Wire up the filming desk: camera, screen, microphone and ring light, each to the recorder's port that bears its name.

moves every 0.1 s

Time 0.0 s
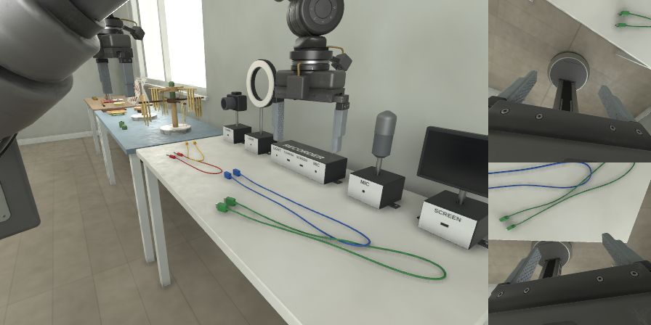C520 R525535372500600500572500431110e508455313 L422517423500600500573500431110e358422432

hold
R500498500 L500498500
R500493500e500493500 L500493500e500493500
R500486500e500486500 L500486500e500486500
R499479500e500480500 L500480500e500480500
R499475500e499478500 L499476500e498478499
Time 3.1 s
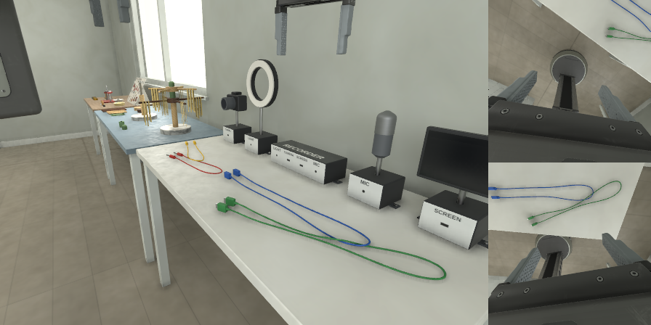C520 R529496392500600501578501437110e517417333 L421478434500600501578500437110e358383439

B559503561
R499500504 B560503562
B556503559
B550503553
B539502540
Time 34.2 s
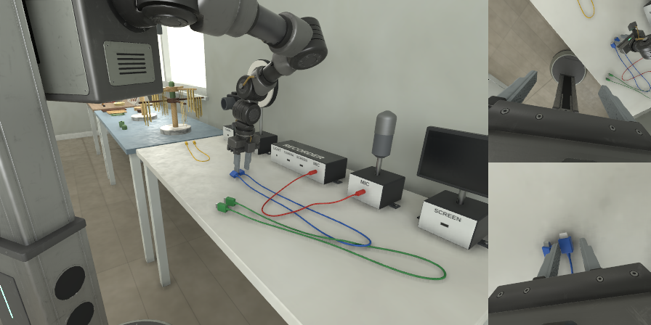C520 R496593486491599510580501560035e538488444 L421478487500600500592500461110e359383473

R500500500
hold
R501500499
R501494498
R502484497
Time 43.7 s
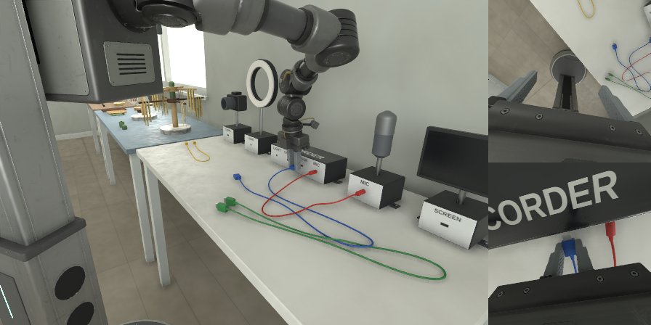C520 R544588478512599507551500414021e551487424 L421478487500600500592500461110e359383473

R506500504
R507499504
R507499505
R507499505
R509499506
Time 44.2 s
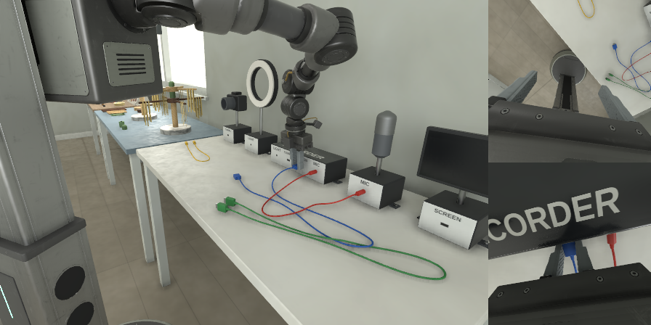C520 R546588480511599506552500414021e550486426 L421478487500600500592500461110e359383473

R512500507
R513500508
hold
hold
R504500502
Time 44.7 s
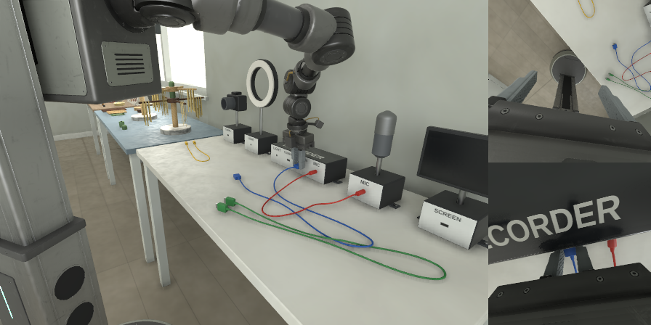C520 R548588481510599506552500414021e550486427 L420478487500600500592500461110e359383473

R500500499
R499500499
R498499499
hold
hold
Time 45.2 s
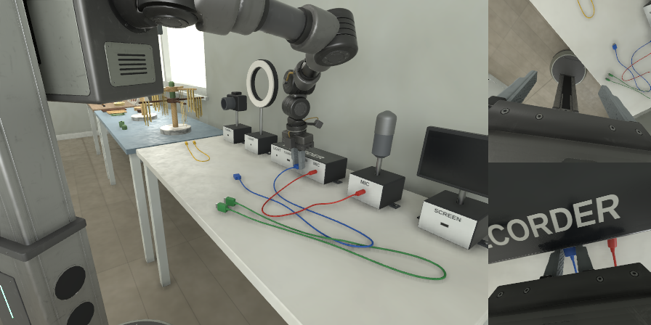C520 R548588481512599507552500414021e550486426 L421479487500600500592500461110e359383473

hold
hold
R499499499500500500514
hold
hold
R499496499
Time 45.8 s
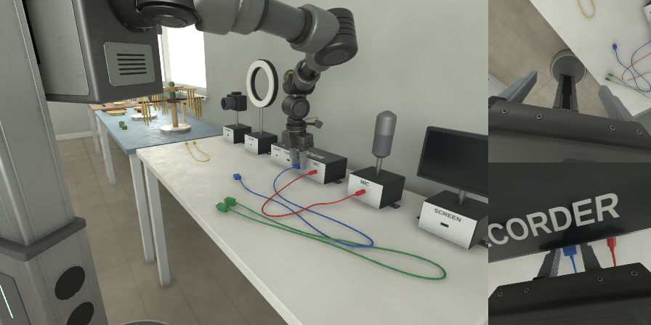C520 R547588480512599507552500414035e550486425 L421478487500600500592500461110e359383473

R495486498
R489476495500498500500
R477471493500489499500
R465474491501479499500
R455484492501470498500e502490499
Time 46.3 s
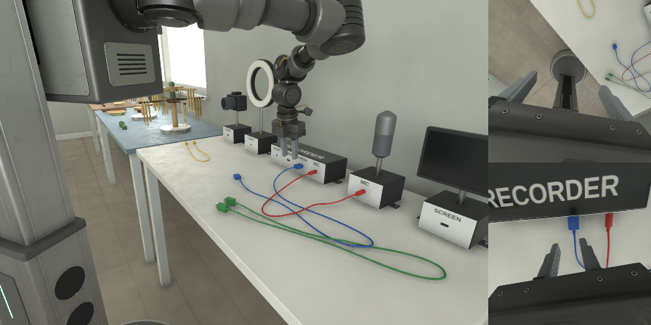C520 R536577477511599511567500426035e553481422 L421478487500600500592500461110e359383473

R452495494502465498500e499494504
R451502495502463498500
R451503495502462499500
R451504495502463500500
R450505495503463500500
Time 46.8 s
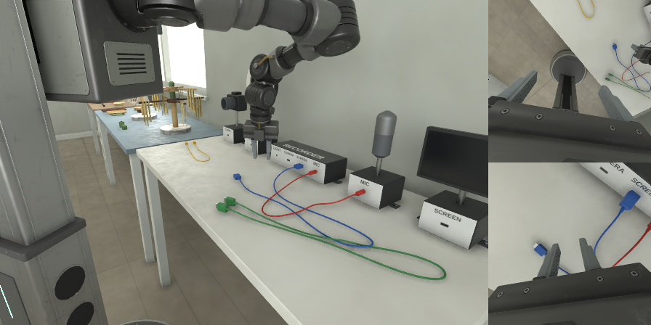C520 R511578475504598520599500483035e551481426 L421479487500600500592500461110e359383473

R451507494503463500500e492509512
R454509495503466500500e491510513
R465514498502474500500
R477518501501484501500
R489514502501492501500
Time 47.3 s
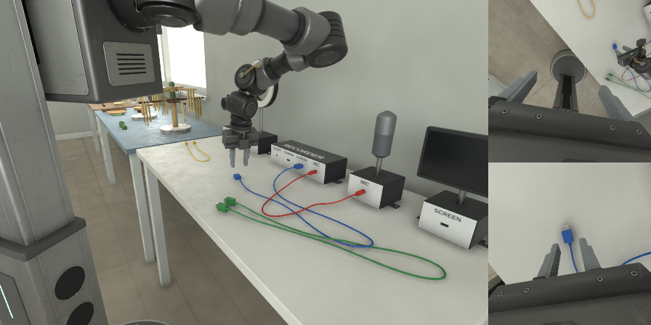C520 R493584474493597523596500528035e547487432 L421478487500600500592500461110e359383473

hold
R500500500500500500500
hold
hold
R499511502
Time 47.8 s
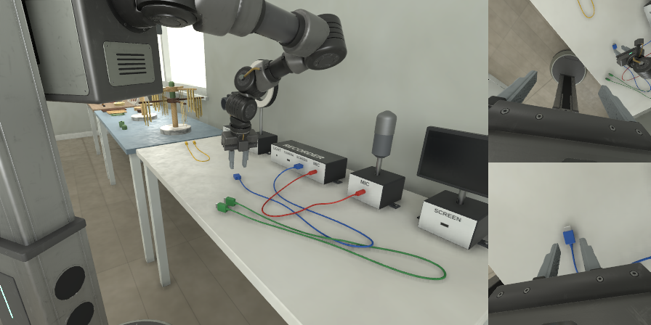C520 R493585474493597523596500529035e546488432 L421478487500600500592500461110e359383473

R498523504
R498527505
R498523505
R499514503
hold
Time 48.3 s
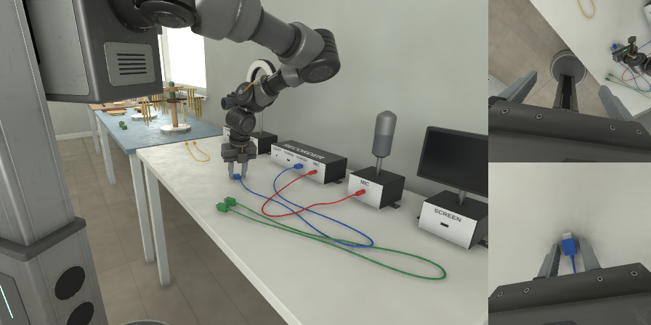C520 R492595476493597523596500529035e543496433 L421478487500600500592500461110e359383473

R500500500
R500500500500500500465
R500500500
hold
hold
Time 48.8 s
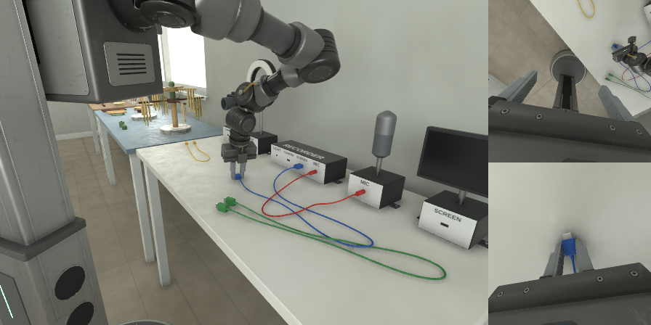C520 R492595476493597523596500529021e543496433 L421478487500600500592500461110e359383473

hold
hold
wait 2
R500488499e503490501
R503475497500501500500e506479501
R512466488500505500500
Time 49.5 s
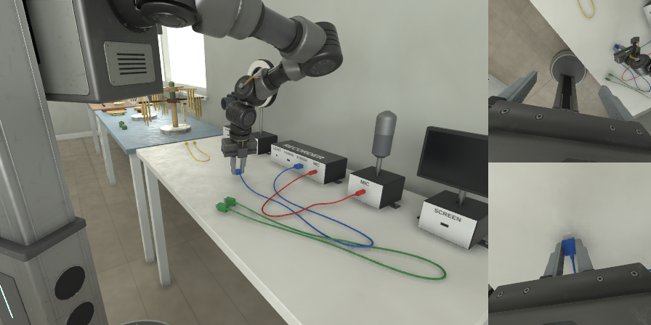C520 R493589476493597523596500528021e545492433 L421478487500600500592500461110e359383473

R524467477499509500500
R536476465500513501500
R545487456500516501500
R548495452500518500500
R549497452499518500500e521489434
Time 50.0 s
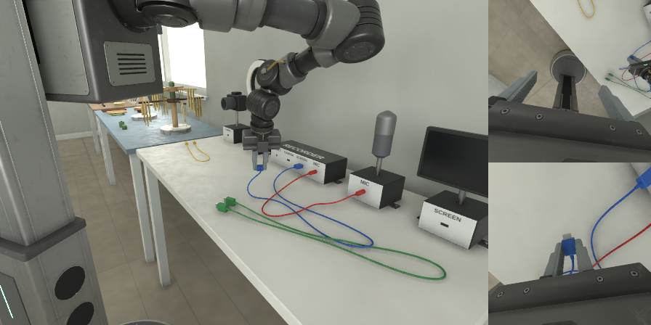C520 R513580455499597524600500502021e557484409 L421478487500600500592500461110e359383473

R548497453499518500500e516488432
R548497453500518500500e509488430
R548498451500518500500
R549499451500518500500
R549500451500518499500
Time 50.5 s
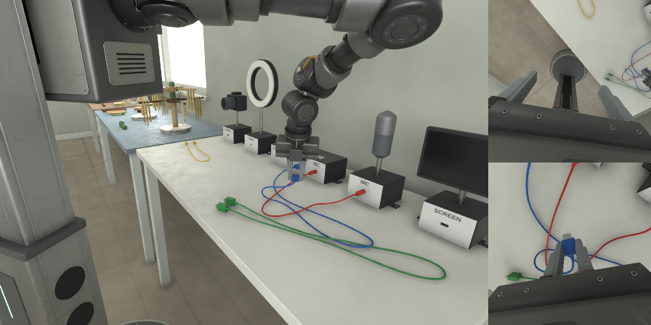C520 R540579428507597523595501468021e560477367 L421478487500600500592500461110e359383473

R549500452500518499500
R547500453500518500500
R548500453500518500500
R549502451499518500500
R548503452500518499500
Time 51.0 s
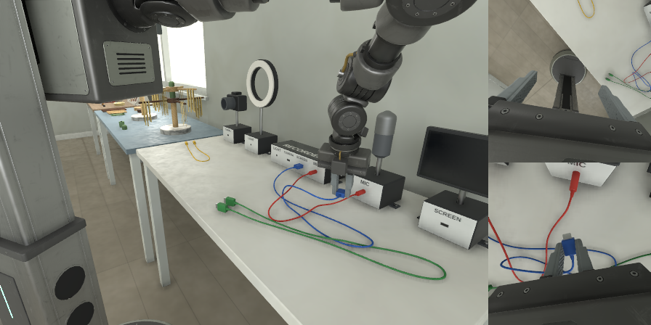C520 R562580406513597519582501442021e555472346 L421478487500600500592500461110e359383473

R547504452500517499500e486494470
R549504451500518500500e487497474 Le499502498
R548504452500518500500
R547505454500518500500
R547510462499515499500
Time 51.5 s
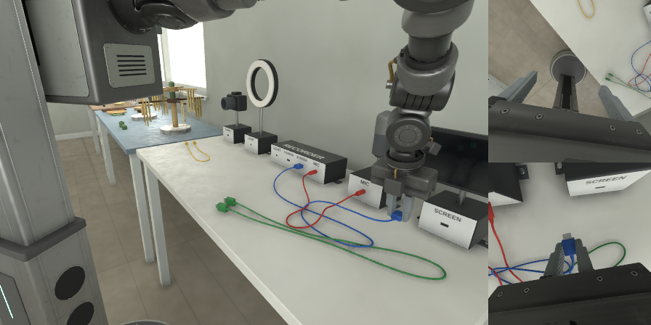C520 R586582382518597515560501420021e549470335 L421478487500600500592500461110e359384473

R546513474499512499500
R539515490499508499500
R528514502500504500500
R515509506
R505503503
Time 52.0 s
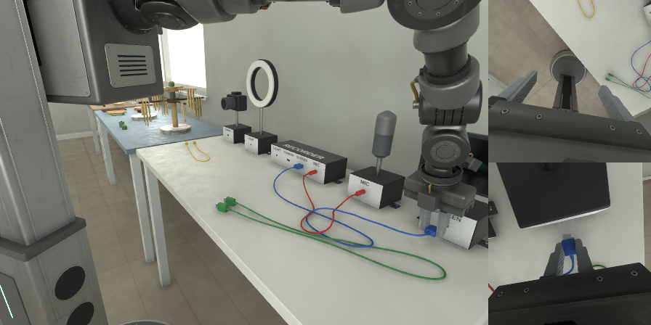C520 R601588378520597513552500415021e554473345 L421479487500600500592500461110e359384473

hold
hold
hold
hold
R503499501
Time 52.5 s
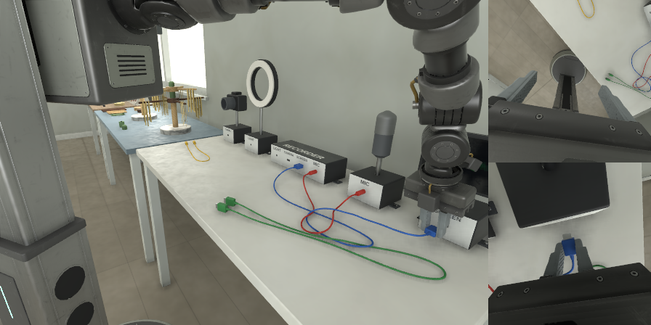C520 R601588378520597513552500415021e554473345 L421478487500600500592500461110e359384473

R506499501
R508499502
R509499504500500499500
R508499505
R507500505
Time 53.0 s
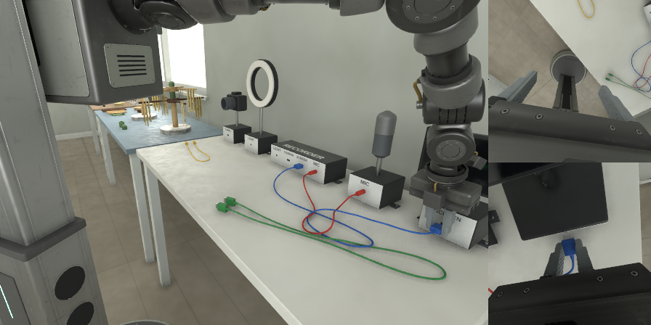C520 R605588380521597513552500415021e555474347 L421478487500600500592500461110e359384473

R507500504
R507500505
R507500505
R509500506
R511500507
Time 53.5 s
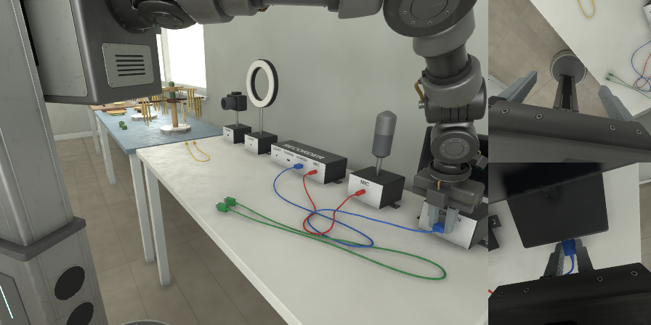C520 R607588381519597512552500415021e556475350 L421478487500600500592500461110e359384473

R513500509
hold
R512501509
hold
hold
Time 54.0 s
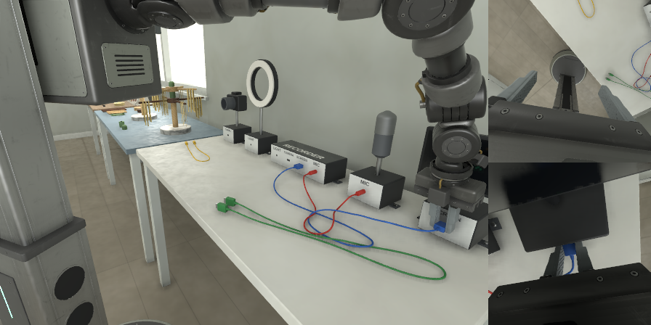C520 R608588381519598511552500415021e557476352 L420478487500600500592500461110e359384473

R503500503
R498500500
R497500500
R497500500
R497500500
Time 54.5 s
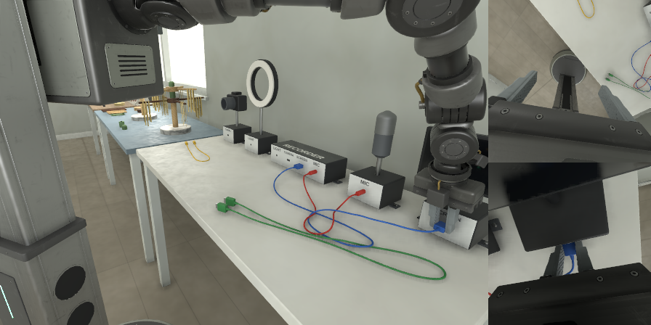C520 R608588381521597512552499414021e556475350 L421478487500600500592500461110e359384473

hold
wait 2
R498500500500500501514
R498500500
R498499500
R497496499
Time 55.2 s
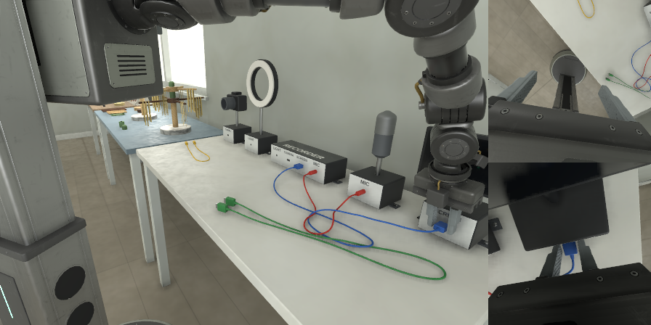C520 R608588381521597512552500414035e556475350 L421478487500600500592500461110e359384473

R494486497500499500500
R486476496500498500500
R473469503500491501500
R459470512499483501500
R450478524499476501500
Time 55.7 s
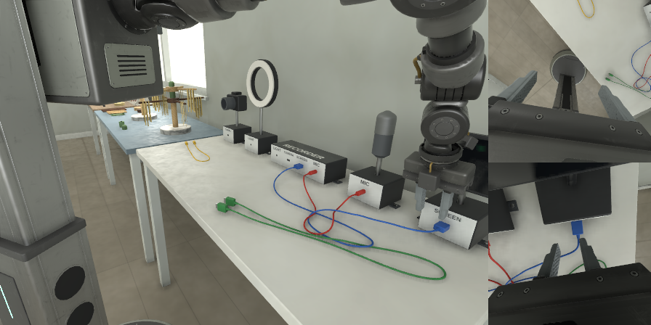C520 R598577382519597514562500421035e551470338 L421478487500600500592500461110e359384473

R448487532499472502500e495498491 Le500499500
R447493536498469502500e500501501
R447495536498469502497e503502506
R445494536498469501500
R445493536498469501500
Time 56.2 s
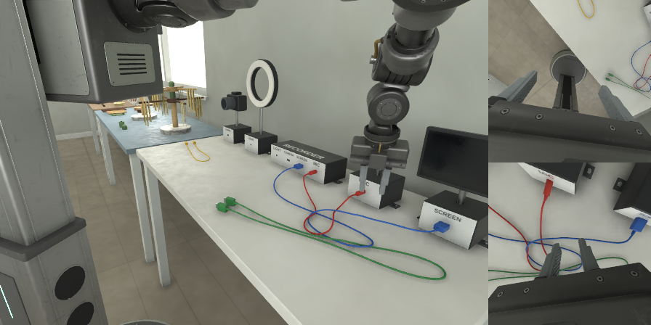C520 R571572400508598518593499463032e551470338 L421479487500600500592500461110e359383473

R445493535498469501500
R446494535498469501500
R446494535498469501500
R447494534498469501500
R447493534498469500500
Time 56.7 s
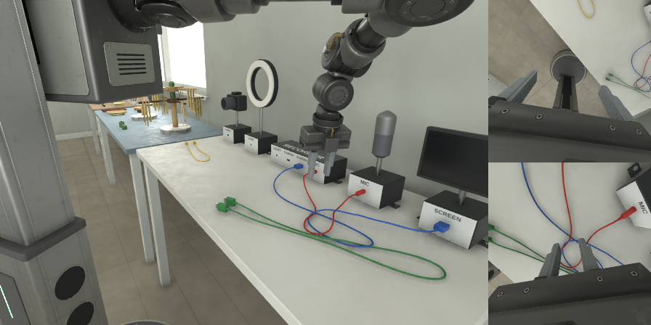C520 R544569418497599516599500517032e557473353 L421478487500600500592500461110e359383473

R449493532498471500500e513507555
R457494528499476500500
R468495521499481500500
R482498511499489500500
hold
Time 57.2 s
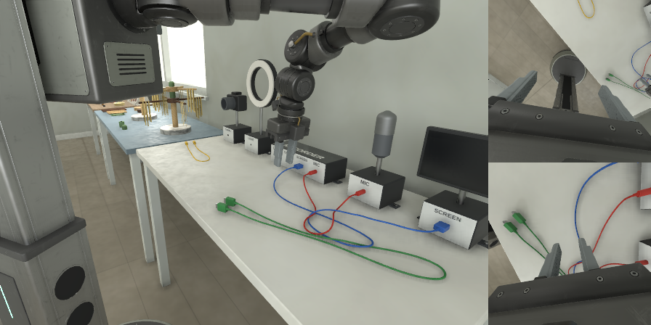C520 R524566430493599512585500553032e562475376 L421479487500600500592500461110e359383473

hold
hold
hold
B496500505
B483500519
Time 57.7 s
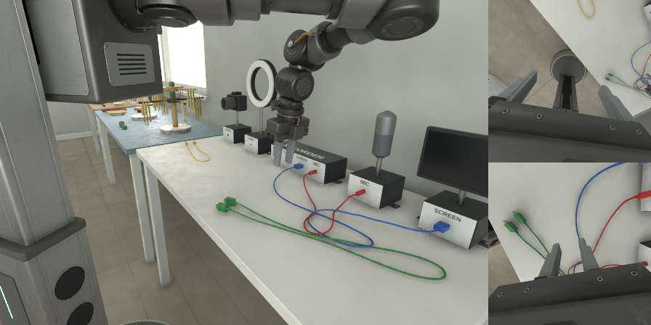C520 R524566430492599512585500553032e562475376 L421479487500600500592500461110e358383472

B468499536
R497498497 B457498548
L494497493 B455498549
B461499541
B476499525
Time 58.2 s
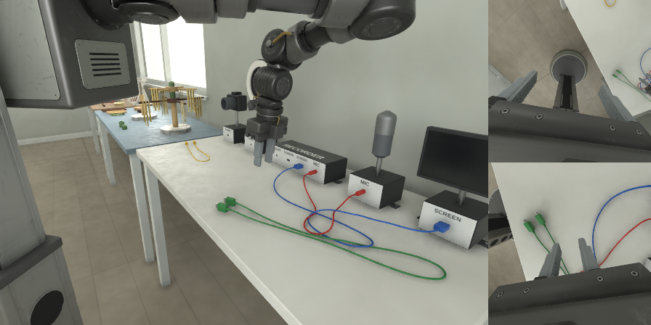C520 R509565429491599511575500566032e556475382 L398478468500600501597500476110e340383446

hold
R504504505 L506503508
hold
L499500500
hold
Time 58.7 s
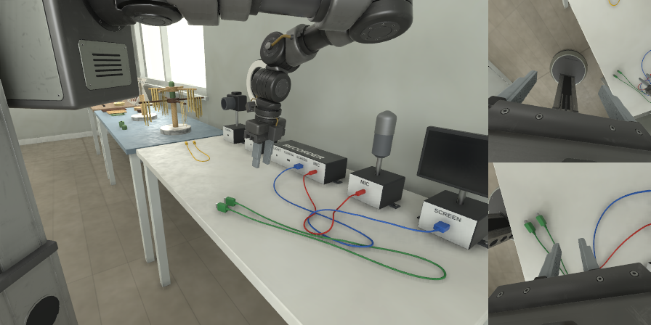C520 R509567431490599510574501567032e555476382 L398479469500600500597500477110e339383443

hold
hold
hold
hold
hold
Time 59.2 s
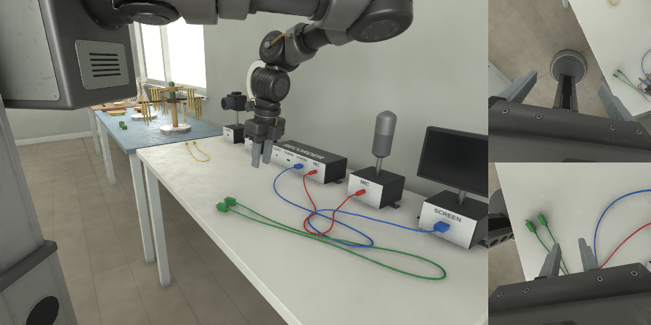C520 R509566430490599510574501567032e555476382 L398479468500600500597500477110e339383443

R487507496502495501500
R474517494503490503503
R463528492504484504500
R459533492504482505500
R465534494504486505500
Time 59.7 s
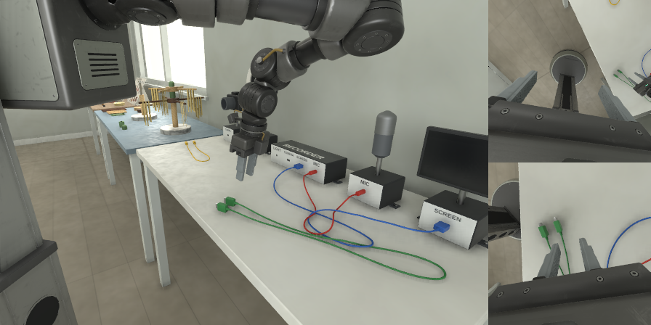C520 R496576427483598512560500580035e554483387 L397479468500600500597500477110e339383443

R477529498503492503500
R489518499
hold
hold
hold
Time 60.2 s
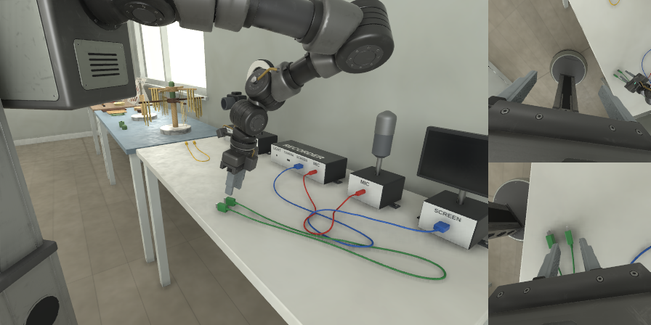C520 R490584427480597514554499584035e552488390 L397479468500600500597500477110e339383443

hold
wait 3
R495507506
R490514511499500500500
R490520510
R495521506e494511513
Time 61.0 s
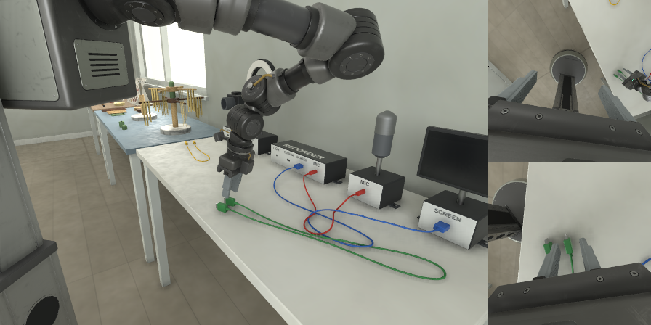C520 R487589430480597513554500584035e550492395 L397479468500600500597500477110e339383443

R499514504
R502503504
R504495506
R505493508
R506494510
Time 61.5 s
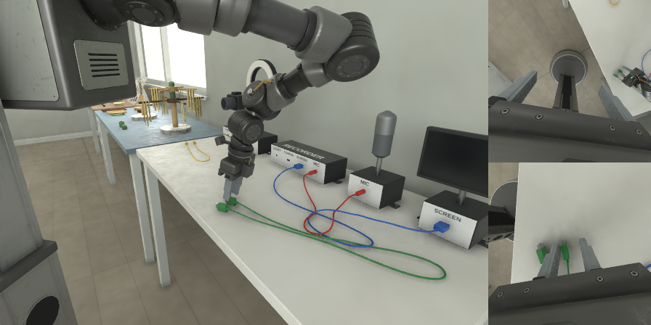C520 R489591433480597513554500584035e550492397 L397478468500600500597500477110e338383443

R506496511
R506498511
R506501510
R505503508
R504502505
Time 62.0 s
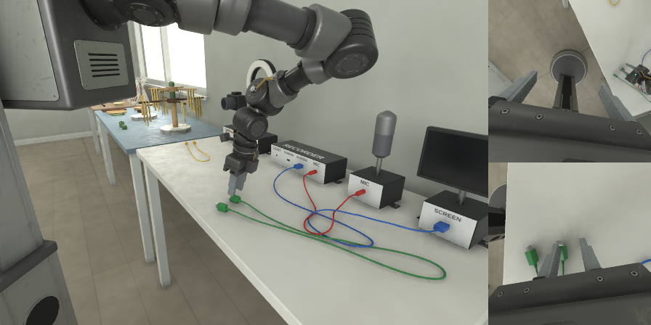C520 R491591438480597513554500584035e550491398 L397479468500600500597500477110e338383443

R503495497
R502488488
R501488482
R501493482
R501498489
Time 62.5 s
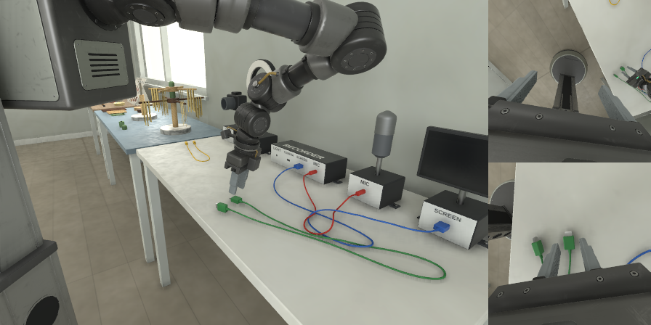C520 R492587432480597513554500584035e552489393 L397478468500600500597500477110e338383443

hold
hold
hold
hold
R500507500500507500500
